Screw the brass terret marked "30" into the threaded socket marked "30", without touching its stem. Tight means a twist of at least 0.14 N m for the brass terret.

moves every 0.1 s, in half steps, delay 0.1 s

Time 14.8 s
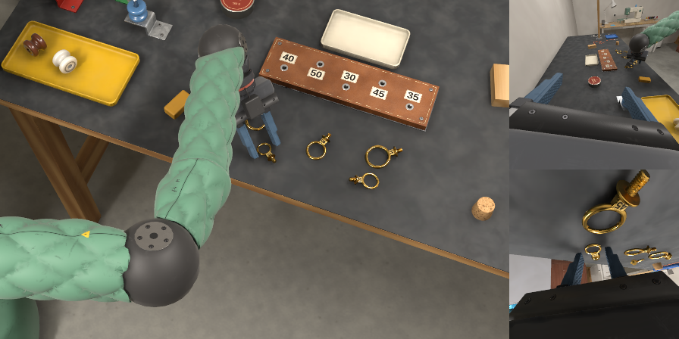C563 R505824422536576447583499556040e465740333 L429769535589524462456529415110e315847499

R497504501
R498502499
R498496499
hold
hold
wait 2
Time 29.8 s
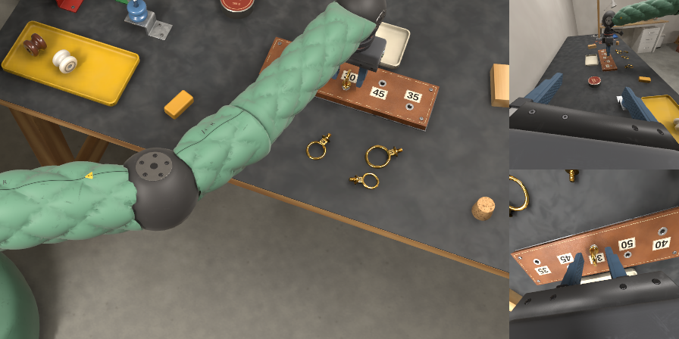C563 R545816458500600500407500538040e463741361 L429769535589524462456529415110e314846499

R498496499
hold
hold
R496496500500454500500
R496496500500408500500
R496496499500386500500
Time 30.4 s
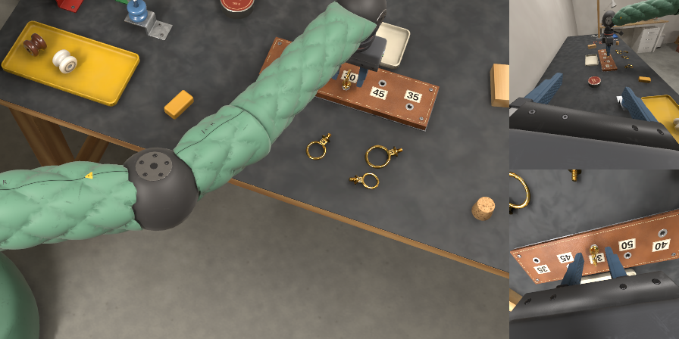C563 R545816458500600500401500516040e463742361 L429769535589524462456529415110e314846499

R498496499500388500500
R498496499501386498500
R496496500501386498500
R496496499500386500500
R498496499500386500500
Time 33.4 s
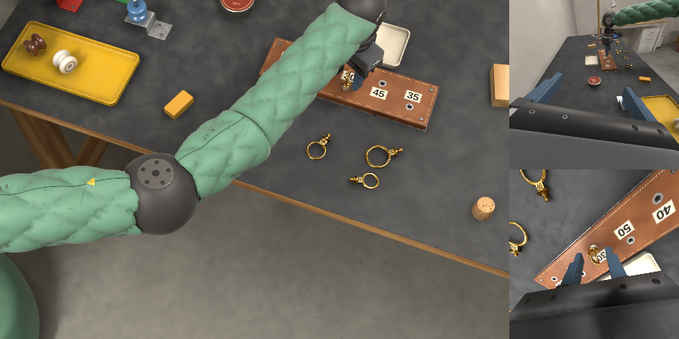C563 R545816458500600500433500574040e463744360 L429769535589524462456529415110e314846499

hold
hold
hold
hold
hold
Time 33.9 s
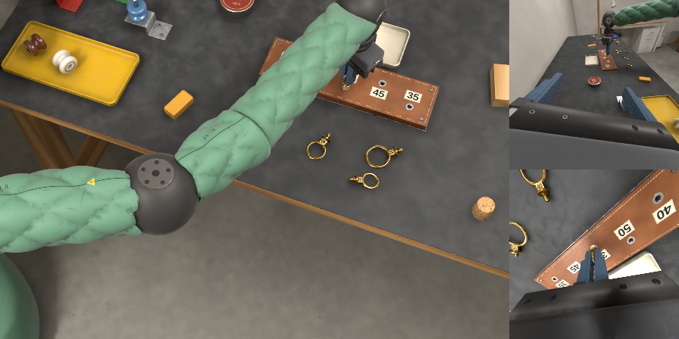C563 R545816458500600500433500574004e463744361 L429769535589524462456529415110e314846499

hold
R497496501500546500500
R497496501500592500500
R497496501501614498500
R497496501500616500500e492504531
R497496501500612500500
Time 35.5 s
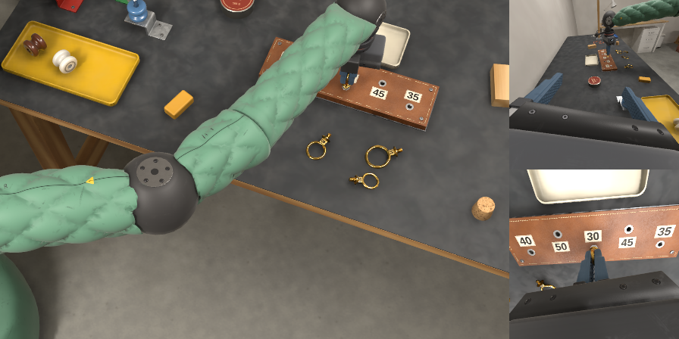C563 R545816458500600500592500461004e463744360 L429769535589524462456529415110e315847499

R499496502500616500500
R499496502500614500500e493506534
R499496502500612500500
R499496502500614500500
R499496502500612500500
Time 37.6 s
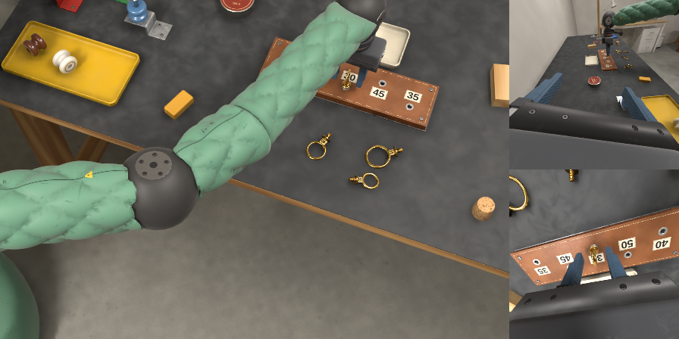C563 R545817458500600500407500538040e463741361 L429769535589524462456529415110e315847499

R496496499500406500500
R498496499501386498500
R498496499501388498500
R496496499500386500500
R496496499500386500500
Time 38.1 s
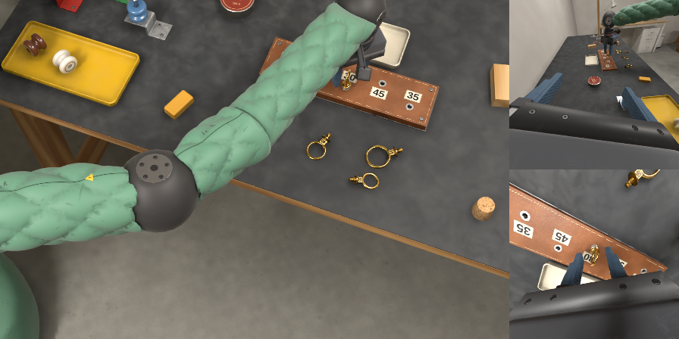C563 R545817458500600500415500447040e463742361 L429769535589524462456529415110e315847499

R498496499500386500500
R498496499501384498500
R496496500501388498500
R496494499501386498500
R498494499500386500500e492508536
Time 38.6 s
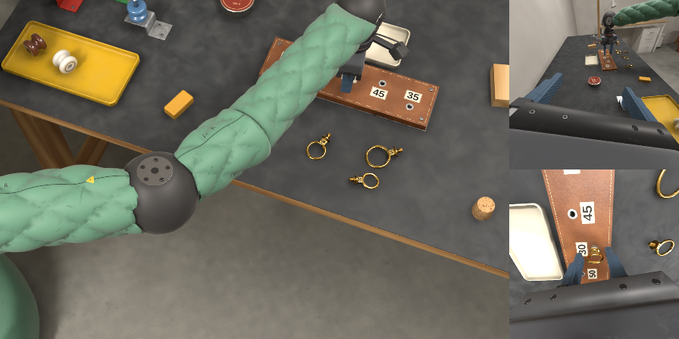C563 R545817458500600501504501400040e463743360 L429769535589524462456529415110e315847499

R498496499498388499500
R497496501500388500500
R496498500500386500500
R496496499501388498500
R496496499501388498500
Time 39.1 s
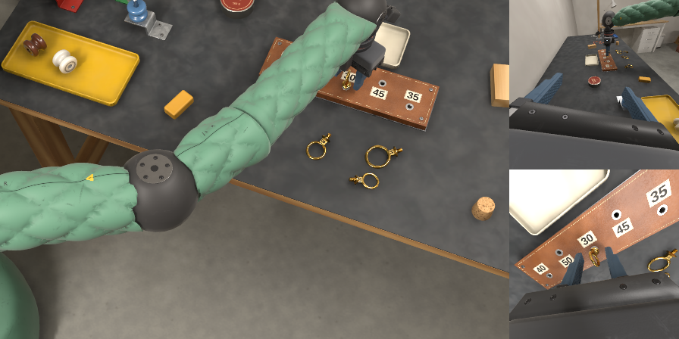C563 R545817458500600500588500453040e463743361 L429769535589524462456529415110e315847499

R496496499500388500500
R498496499500386500500
R498496499500388500500
R496496499500388500500
R496496500500386500500
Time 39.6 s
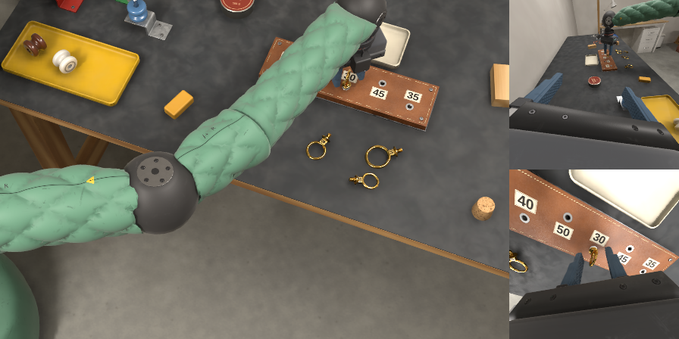C563 R545817458500600500586500551040e463744361 L429769535589524462456529415110e315847499

R496496499500386500500
R496496499500388500500
R496496499501386498500
R497496501501386498500
R498496499498386499500
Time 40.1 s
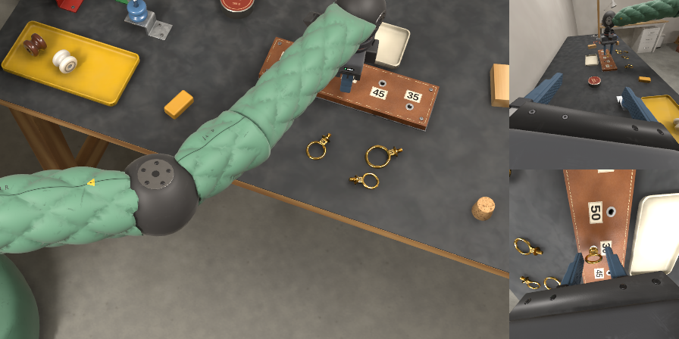C563 R545817458500600501498499600040e463745360 L429769535589524462456529415110e315847499

R498496499498388499500
R496496499500394500500
R496496499500430500500
hold
hold
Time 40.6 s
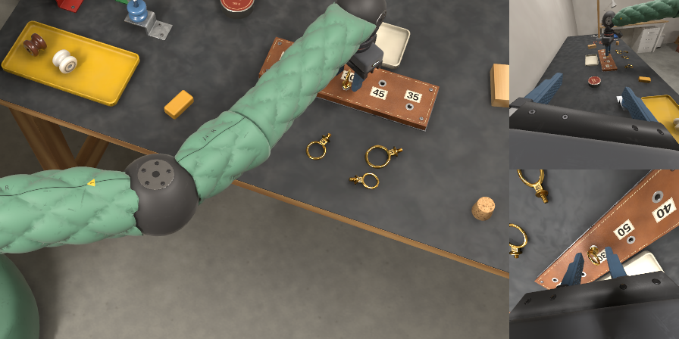C563 R545817458500600500433500574040e463745360 L429769535589524462456529415110e315847499

R498496499500500500460
hold
hold
hold
hold
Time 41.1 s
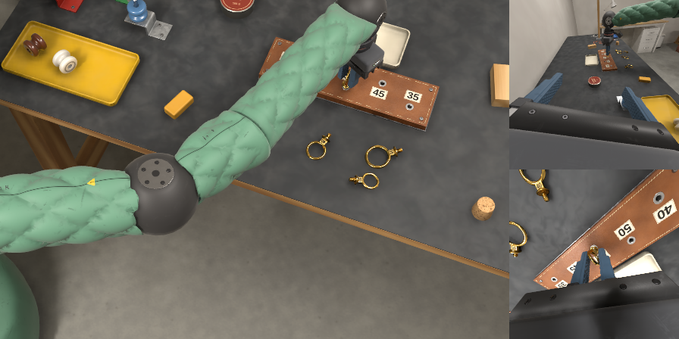C563 R545817458500600500433500574008e463745361 L429769535589524462456529415110e315847499

hold
hold
hold
R496496500500546500500e492504531
R496496500500592500500
R496496500500610500500
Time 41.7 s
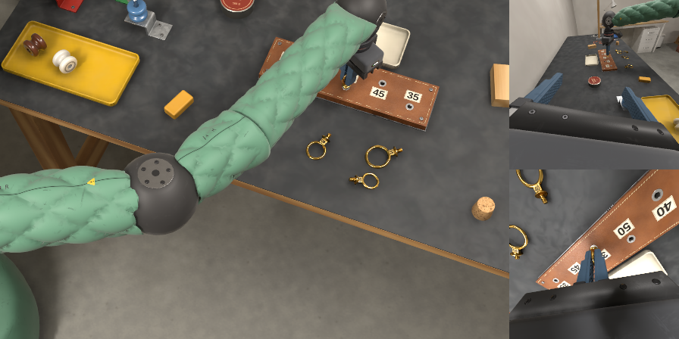C563 R545817458500600500451500587004e463744361 L429769535589524462456529415110e314846499

R496496500500612500500
R496496500500614500500
R496496500500616500500
R496496500500616500500
R497496501500614500500
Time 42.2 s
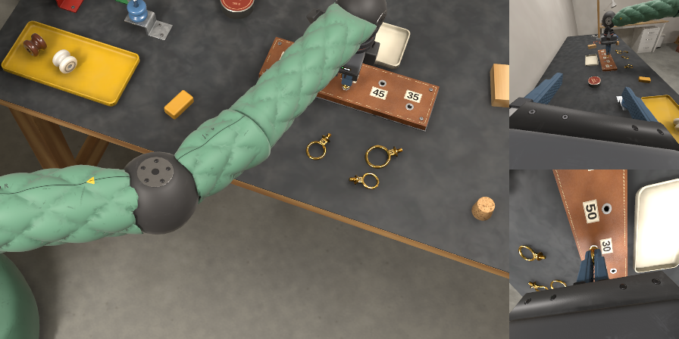C563 R545817458500600500541500591004e463744361 L429769535589524462456529415110e314846499

R497496503500614500500
R497496503501614498500
R497496503501616498500
R497496503500616500500
R497496503500614500500e493504534
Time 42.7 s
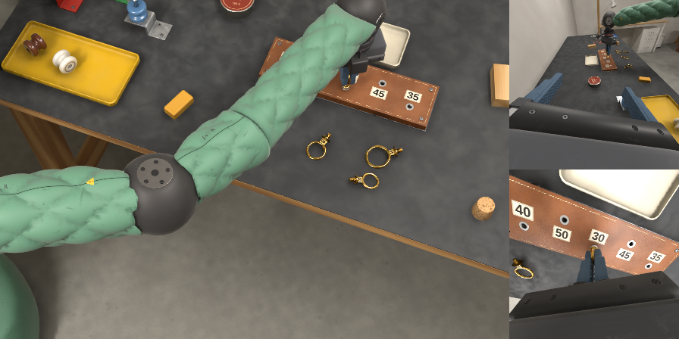C563 R545817457500600500600500499004e463744360 L429769535589524462456529415110e314846499

R499496504500612500500
R499496504500614500500
R499496504500614500500
R499496502500614500500
R499496502500614500500
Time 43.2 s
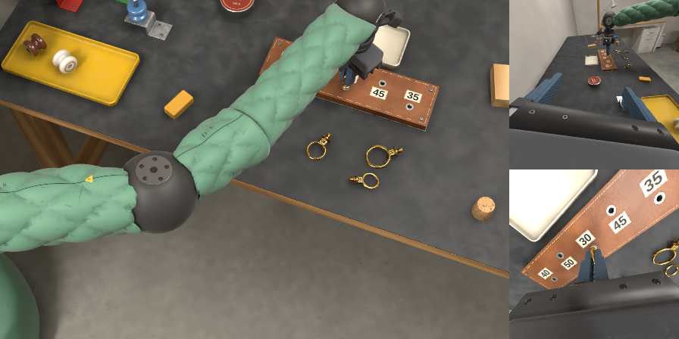C563 R544817458500600500552500414004e463743361 L429769535589524462456529415110e315847499

R499496502500616500500
R499496502500616500500
R499496502500614500500
R499496502500612500500
R499496502500612500500
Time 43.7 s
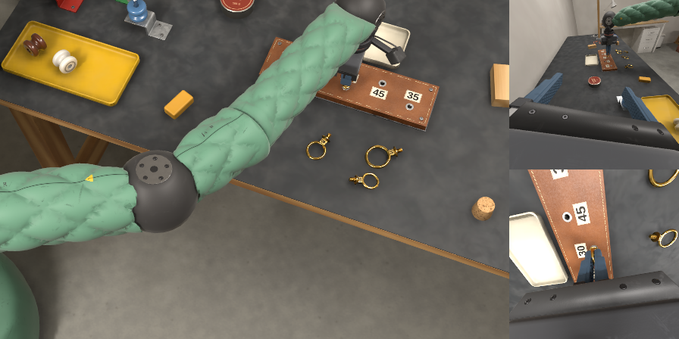C563 R544817458500600500451500413004e463743361 L429769535589524462456529415110e315847499

R500496500501612498500
R500496500501614498500
R500496500500612500500e491502533
R498496499500612500500
R498496499500604500536
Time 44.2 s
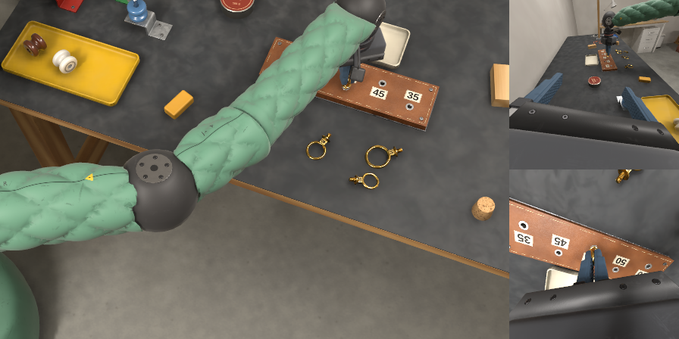C563 R545817458500600500400500497004e463741361 L429769535589524462456529415110e314846499

R498496499500570500500
hold
hold
hold
hold
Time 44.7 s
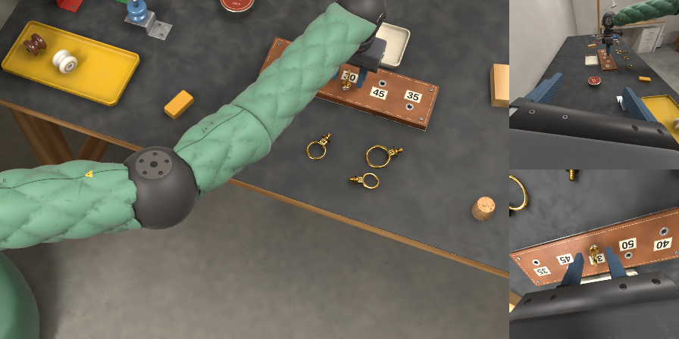C563 R545817458500600500407500537040e463741361 L429769535589524462456529415110e314846499

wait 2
R496496499500454500500
R496496500500408500500
R498496499501386498500
R498496499501386498500
R496496499500388500500
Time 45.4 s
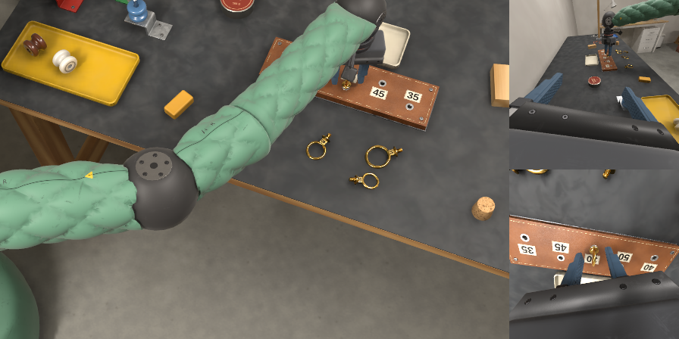C563 R545817458500600500403500475040e463742361 L429769535589524462456529415110e314846499

R496496500500386500500
R498496499501388498500
R498496499501386498500
R496496499500386500500
R496496500498384499500
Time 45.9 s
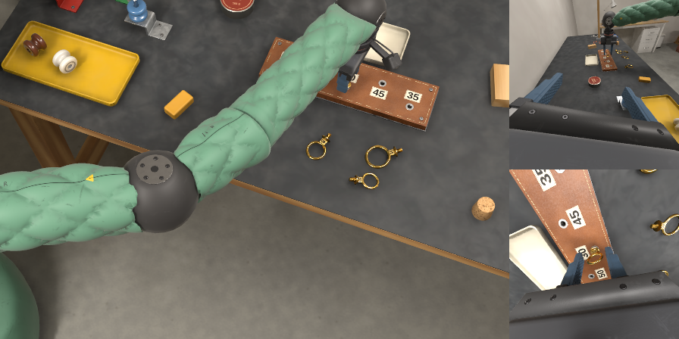C563 R545817458500600501473500404040e463743361 L429769535589524462456529415110e314846499

R497496501501388498500
R497496501501384498500
R497496497500384500500
R496496499500386500500
R496496499500388500500
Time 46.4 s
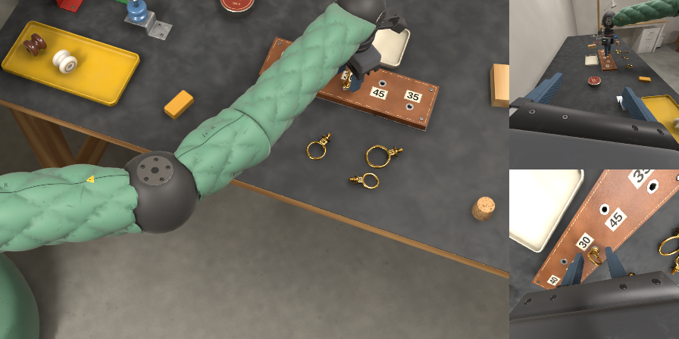C563 R545817458500600500569500428040e463744361 L429769535589524462456529415110e314846499

R496496499500386500500
R496496499500384500500
R498496499501388498500
R497496501501386498500
R496496499500388500500
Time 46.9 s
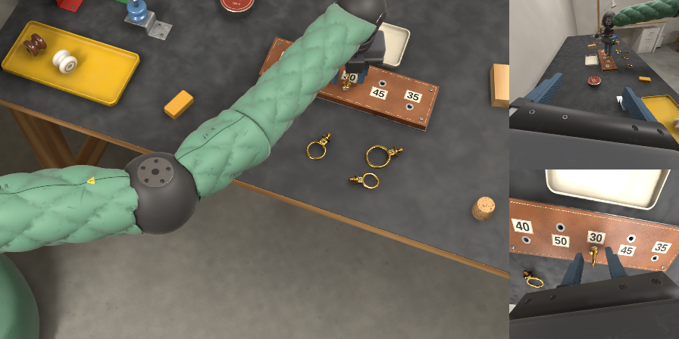C563 R545817458500600500597500523040e463744360 L429769535589524462456529415110e314846499

R496496499500386500500
R498496499500384500500
R498496499500388500500e491506533
R496496499498386499500
R496494499501386498500
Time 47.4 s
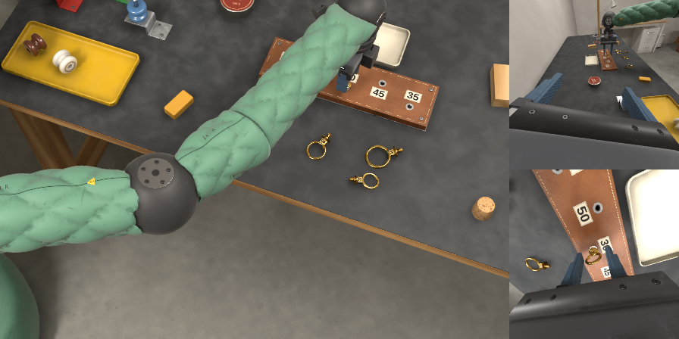C563 R545817458500600500529500596040e463744361 L429769535589524462456529415110e314846499

R496496500500388500500
R498496499500388500500
R497496501500392500500
R496496499500432500500
hold
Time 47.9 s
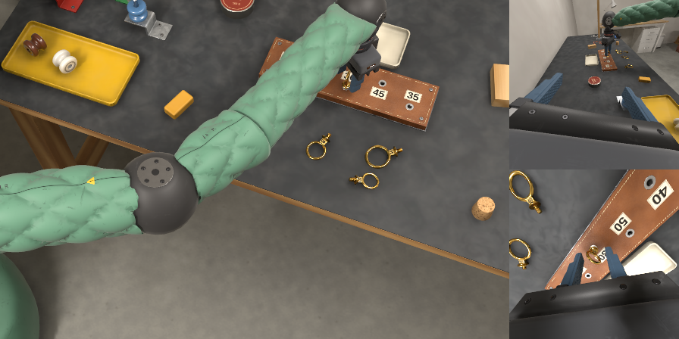C563 R545817458500600500442500581040e463744361 L429769535589524462456529415110e314846499

hold
R498496499501500498460
hold
hold
hold
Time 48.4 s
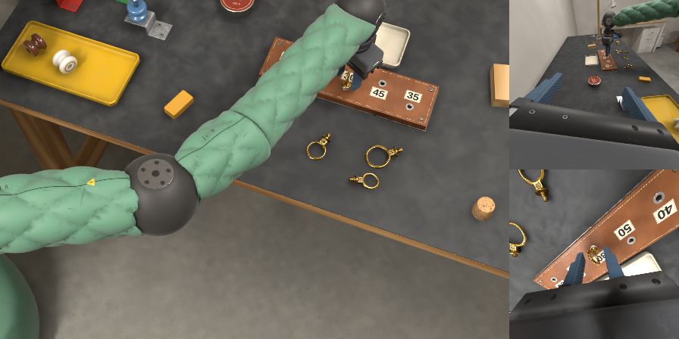C563 R545817458500600501433500574024e463744360 L429769535589524462456529415110e314846499

hold
hold
hold
hold
R496496500500546500500
R496496500499592502500
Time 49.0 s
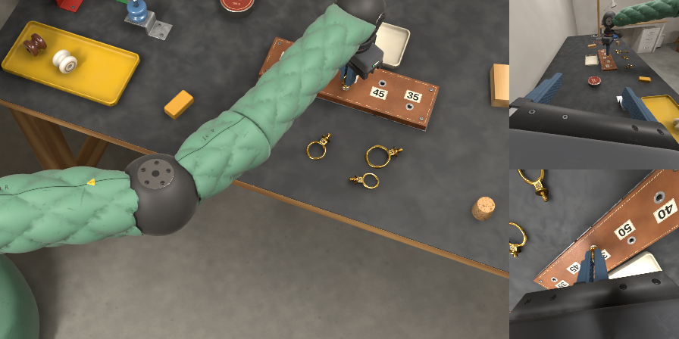C563 R545817458501600500443500582004e463744360 L429769535589524462456529415110e314846499

R496496500499612502500
R496496500500616500500
R496496500500614500500
R496496500502616501500
R496496500502614501500
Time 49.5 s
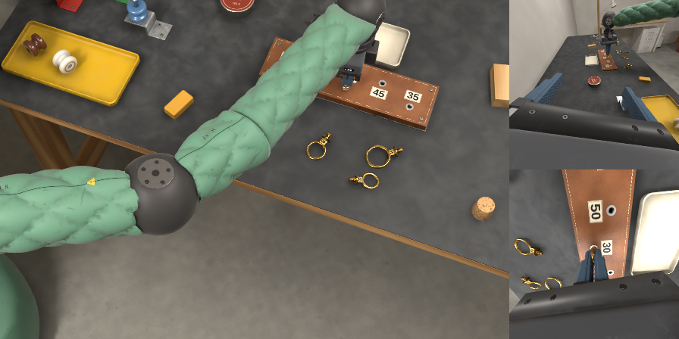C563 R545817458500600500541500591004e463744360 L429769535589524462456529415110e314846499

R497496503500614500500e490506535
R497496503500612500500
R497496503502612501500
R497496503502612501500
R497496503500616500500
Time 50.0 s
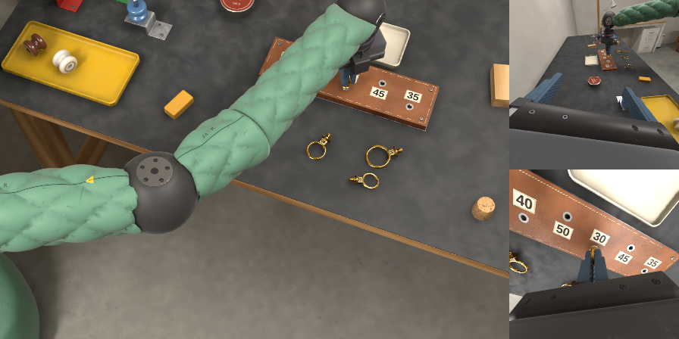C563 R545817457500600500599500511004e463744361 L429769535589524462456529415110e314846499

R497496503501616498500
R499496504501612498500
R499496504503614499500
R499496504501616498500
R499496502501614498500e494506530
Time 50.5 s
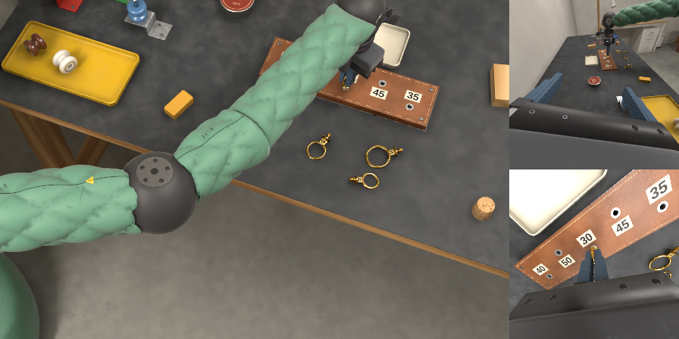C563 R545817458500600500568500426004e463744361 L429769535589524462456529415110e314846499

R499496502501614498500
R499496502501612498500
R499496502501612498500
R499496502501614498500
R499496502501616498500
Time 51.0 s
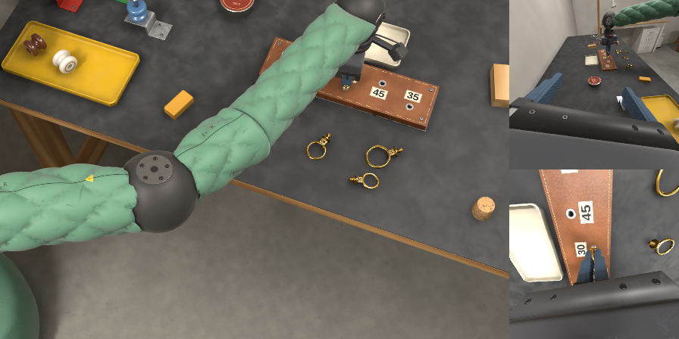C563 R544817458500600500470500405004e463743361 L429769535589524462456529415110e315847499

R499496502501612498500
R500496500500614500500
R500496500500616500500
R500496500500612500500e493506534
R498496499500614500500
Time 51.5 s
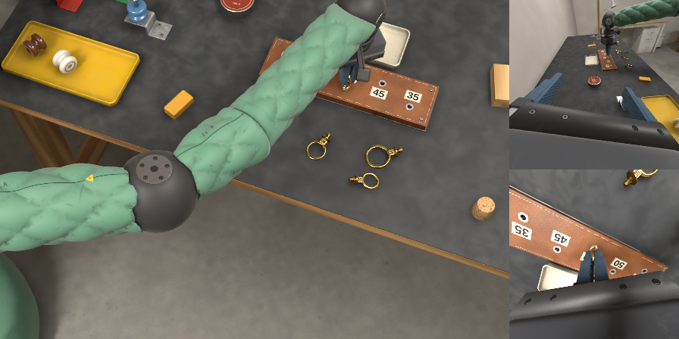C563 R545817458500600500401500488004e463743361 L429769535589524462456529415110e315847499

R498496499500606500536
R498496499500568500500
R498496499500526500500
hold
hold
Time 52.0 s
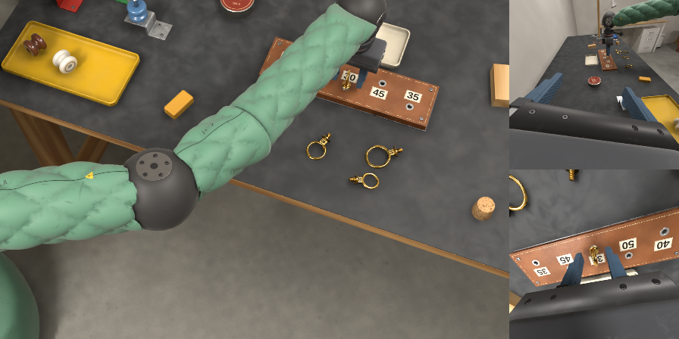C563 R545817458500600500407500538040e463742361 L429769535589524462456529415110e315847499

hold
hold
R496496500500452500500
R496496500501406498500
R496496499501388498500
R499496497498388499500
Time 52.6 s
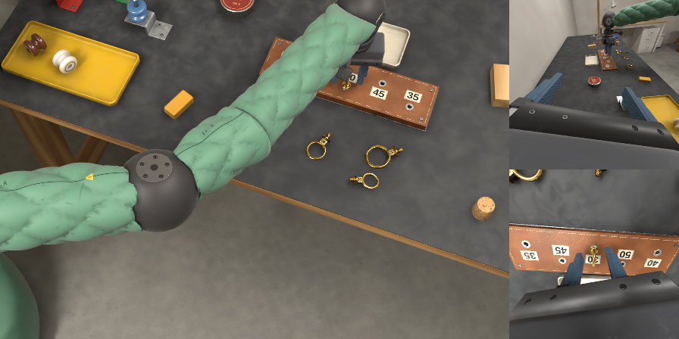C563 R545817458500600501401500485040e463742360 L429769535589524462456529415110e315847499

R498496499498388499500
R496496500500386500500
R496496499500384500500
R498496499501386498500
R497496501501388498500
